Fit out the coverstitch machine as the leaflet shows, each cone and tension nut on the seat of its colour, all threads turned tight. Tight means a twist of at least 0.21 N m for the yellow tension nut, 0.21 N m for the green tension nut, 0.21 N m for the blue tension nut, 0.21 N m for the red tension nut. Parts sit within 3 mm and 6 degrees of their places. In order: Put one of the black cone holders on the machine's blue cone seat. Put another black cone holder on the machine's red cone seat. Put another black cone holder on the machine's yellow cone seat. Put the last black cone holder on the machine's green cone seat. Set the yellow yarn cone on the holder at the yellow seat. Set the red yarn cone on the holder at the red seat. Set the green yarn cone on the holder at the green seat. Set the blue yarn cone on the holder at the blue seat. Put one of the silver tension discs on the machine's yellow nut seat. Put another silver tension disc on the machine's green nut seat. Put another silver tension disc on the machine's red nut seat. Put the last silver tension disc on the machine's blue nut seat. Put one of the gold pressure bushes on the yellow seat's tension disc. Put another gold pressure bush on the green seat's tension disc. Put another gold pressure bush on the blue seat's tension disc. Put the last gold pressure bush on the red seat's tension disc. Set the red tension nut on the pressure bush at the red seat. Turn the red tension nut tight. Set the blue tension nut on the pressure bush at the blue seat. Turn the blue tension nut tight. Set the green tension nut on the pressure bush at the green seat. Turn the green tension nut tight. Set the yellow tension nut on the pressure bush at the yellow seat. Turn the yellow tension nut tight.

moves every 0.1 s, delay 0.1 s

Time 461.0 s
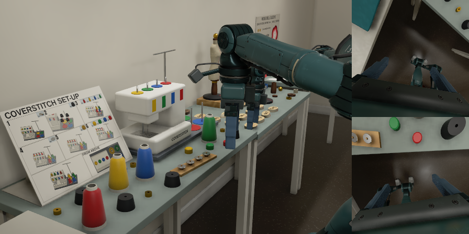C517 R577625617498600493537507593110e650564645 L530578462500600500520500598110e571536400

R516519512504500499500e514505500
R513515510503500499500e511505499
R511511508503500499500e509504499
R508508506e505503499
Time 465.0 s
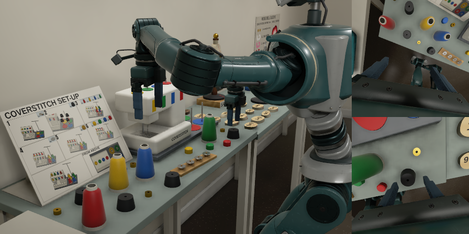C517 R564635661500600500553500585066e637567669 L480578514500600500539500592110e509536445

hold
R500504498500500500493
R500509495
R500516493500500500496
R499521493
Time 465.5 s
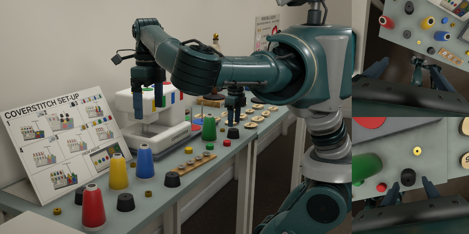C517 R564637660500600500553500585057e637568669 L480578514500600500539500592110e509536445

R499519496
R500514498
R500507500
hold
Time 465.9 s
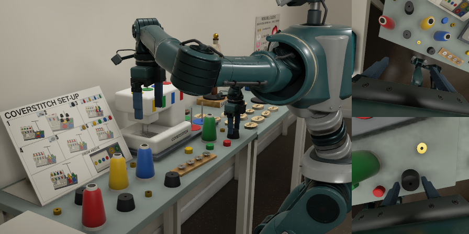C517 R564644658500600500553500585057e636571668 L480578514500600500539500592110e509536445

hold
R500500500500500500493
hold
R500499500500500500493
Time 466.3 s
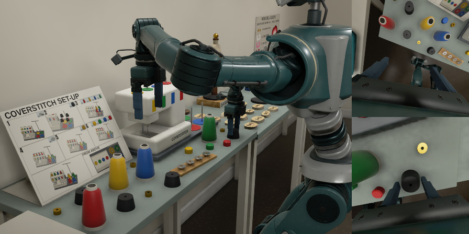C517 R564645658500600500553500585050e636571668 L480578514500600500539500592110e509536445

hold
R500500500500500500493
hold
R500500500500500500493
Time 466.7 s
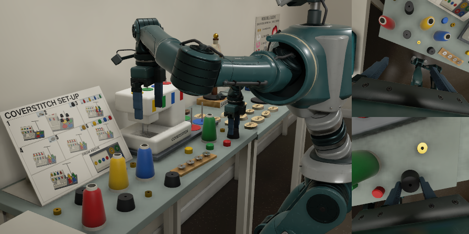C517 R564645658500600500553500585047e636571668 L480578514500600500539500592110e509536445

R500500500500500500504
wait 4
R500493500
R499486501
R494478508500501500500
R487473516500502500500
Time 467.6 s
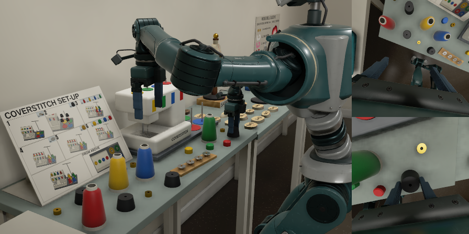C517 R563641659500600500553500585047e636569669 L480578514500600500539500592110e509536445

R479470524500503500500
R474469530500504500500
R472468533500505500500
R471467534500505500500
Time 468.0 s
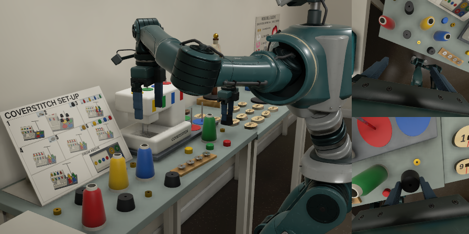C517 R554628670500600500557500582047e628567670 L480578514500600500539500592110e509536445

R471467534501504500500
R472468533501504500500
R472469533500504500500
R472470533500504501500
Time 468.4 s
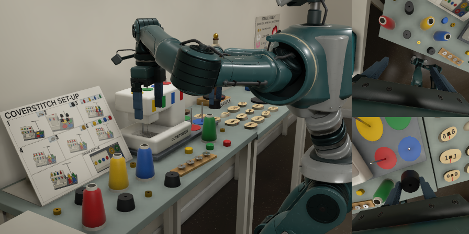C517 R544616682500600500562500578047e618565671 L480578514500600500539500592110e509536445

R477480528501504500500
R482492522501503500500
R489506513
R496512505
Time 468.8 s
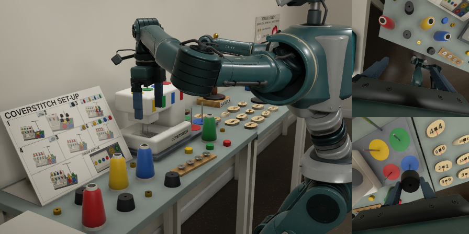C517 R533608695500600499566500575047e602560668 L480578514500600500539500592110e509536445

R500510501
hold
hold
hold
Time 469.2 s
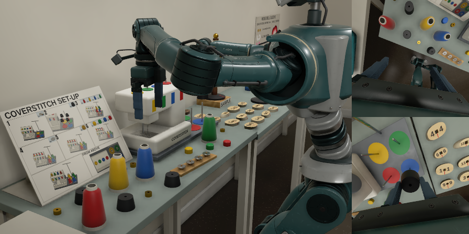C517 R533611696500600500566500575047e603561668 L480578514500600500539500592110e509536445

R500502499
R499505499
R499509500
R499511500
R499510501
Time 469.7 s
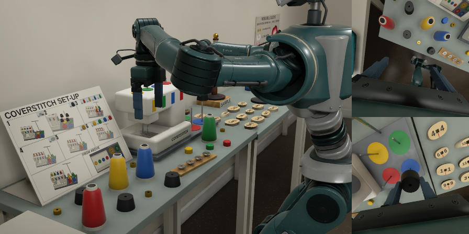C517 R532613695500600500566500575047e602562668 L480578514500600500539500592110e509536445

R499508501
R499506501
R500505500
R500503499
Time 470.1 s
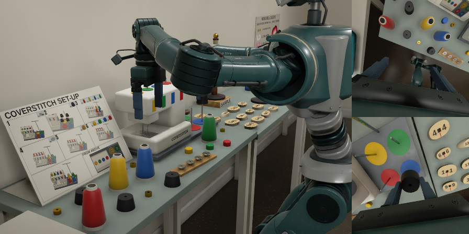C517 R532616696500600500566500575047e602563668 L480578514500600500539500592110e509536445

hold
R500500500
hold
R500501500
R500505500
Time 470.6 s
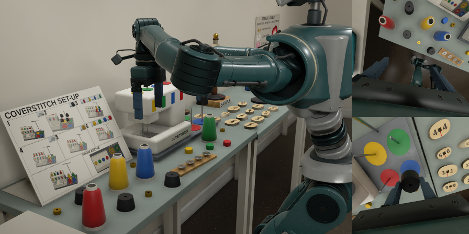C517 R532617696500600500566500575047e602563667 L480578514500600500539500592110e509536445

R500511500
R500520500
R500527500
R500531500
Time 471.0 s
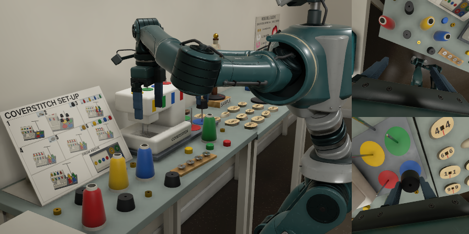C517 R532625696500600500566500575047e601566667 L480578514500600500539500592110e509536445

R500531501
R500526500
R500521500
R500515500
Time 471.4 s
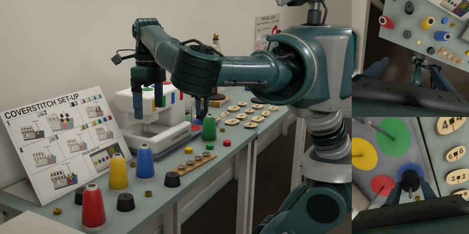C517 R532636696500600500566500575047e600571665 L480578514500600500539500592110e509536445

R500510500500500500512
R500505500
hold
hold
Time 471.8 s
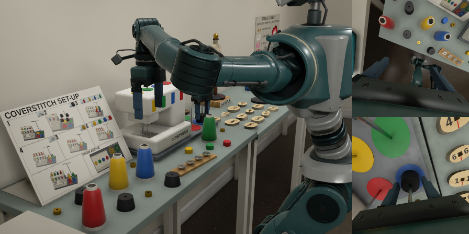C517 R532639696500600500566500575059e599572664 L480578514500600500539500592110e509536445

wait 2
R500494500
R500486499
R502478492
R505473484500500500507
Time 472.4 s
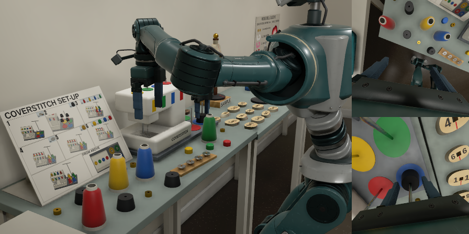C517 R532635695500600500566500575059e601570665 L480578514500600500539500592110e509536445

R510471471
R512472461500501500500
R514473454
R513474453
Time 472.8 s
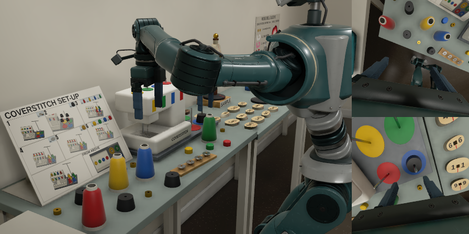C517 R536623682500600501567500574066e612567669 L480578514500600500539500592110e509536445

R511477450
R508481449
R503487447
R499492445
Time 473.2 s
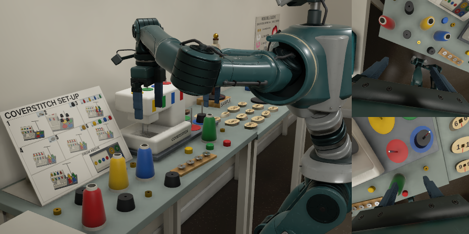C517 R540615664500600501567500574066e615566670 L480578514500600500539500592110e509536445

R494499444
R491504445
R488508446
R487510446499501500500
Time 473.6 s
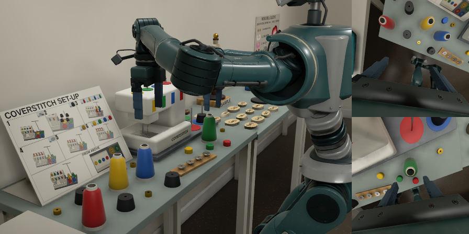C517 R538614638500600501567499574066e604570666 L480578514500600500539500592110e509536445

R486511448
R486511448
R486511446
R486511448e467515473
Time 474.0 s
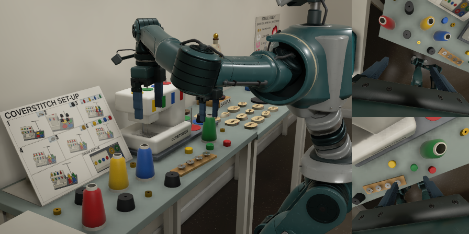C517 R532619616500600500568500574066e590575658 L480578514500600500539500592110e509536445

R486511447500500501500e466508473
R487510448e466500473
R487510448
R486511449
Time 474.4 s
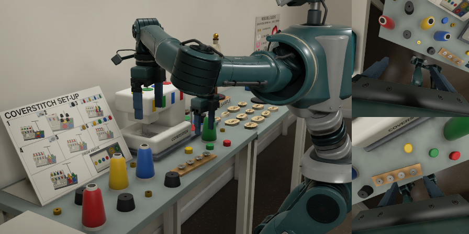C517 R526623593500600501568500574066e575578646 L480578514500600500539500592110e509536445

R488511453
R490510461
R494512474
R496512488
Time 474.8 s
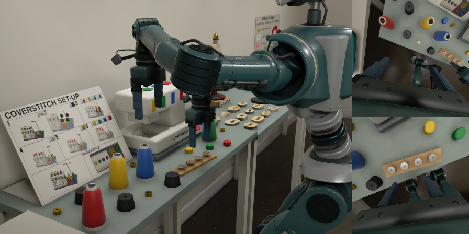C517 R522627577500600501568500574066e568579636 L480578514500600500539500592110e509536445

R499508497
R500503499
hold
hold
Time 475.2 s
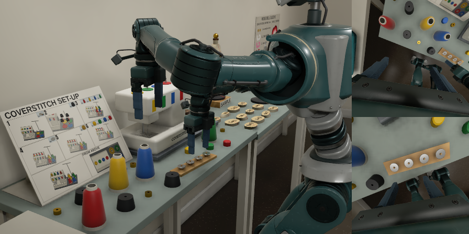C517 R521630573500600500568500574066e567581633 L480578514500600500539500592110e509536445

B500501501
B501504502
B503509503
B505514505
B506518507
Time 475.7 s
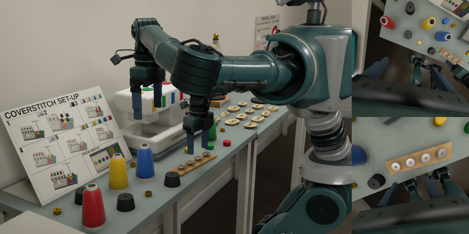C517 R519630572499600500567500574066e565581631 L479578512500600500538500592110e508536443

B507522509
B509526510
B511529512
B512532513
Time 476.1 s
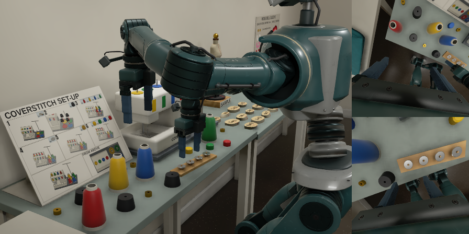C517 R510630562499600500565500576066e552581622 L472578501500600500536500593110e501536432

B512534514
B512537515
B513538515
B513539515
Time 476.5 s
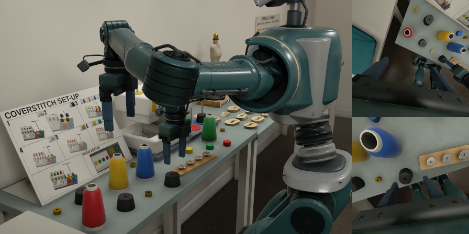C517 R497630549500600500562500579066e536581610 L461578486500600500532500595110e493536418

B514539516
B513539516
B513538515
B513537514
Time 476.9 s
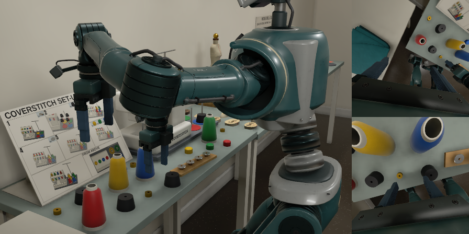C517 R483630533500600500558500581066e519581596 L450578469500600500527500596110e486536402

B512534514
B511531513
B510528512
B509525510
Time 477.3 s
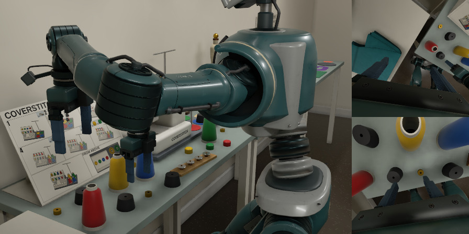C517 R471630518500600500555500584066e506581583 L441578453500600500523500597110e480536388

B507521508
B505517506
B504512505
B503507503
